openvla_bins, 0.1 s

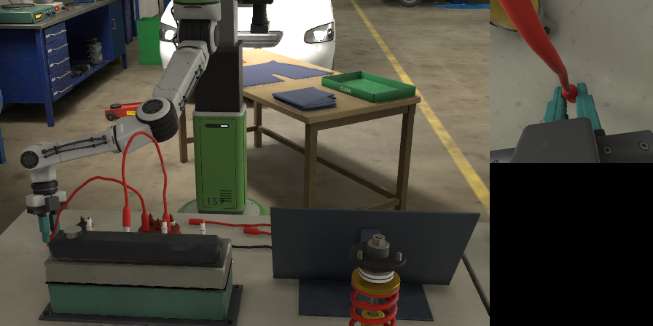R -528 203 1632, 8 99 11, -74 13 -66, 17. Base. Camera 1578, -1 -93 -36

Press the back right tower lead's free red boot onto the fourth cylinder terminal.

132 118 119 119 136 126 0 128 128 128
